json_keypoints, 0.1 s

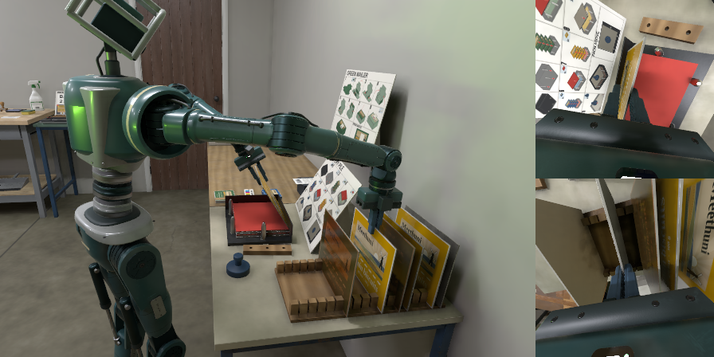R 455 -619 202, -2 1 -100, 80 -60 -2, 3. L 480 -148 211, 29 -44 -85, -69 53 -50, 17. Base. Camera -369 -975 651, 68 64 -34, 69 -72 4
{"right": {"points": [457.2, -619.4, 322.1, 445.7, -611.8, 202.3, 464.2, -625.5, 201.9]}, "left": {"points": [445.5, -95.9, 313.0, 467.1, -138.7, 201.4, 492.7, -158.3, 220.0]}, "base": [0.0, 0.0, 0.000]}

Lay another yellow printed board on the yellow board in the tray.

{"right": {"points": [457.0, -619.5, 322.5, 446.7, -612.8, 202.7, 462.9, -624.8, 202.4]}, "left": {"points": [445.4, -95.6, 312.9, 464.7, -137.0, 199.7, 494.9, -160.1, 221.9]}, "base": [0.0, 0.1, 0.000]}
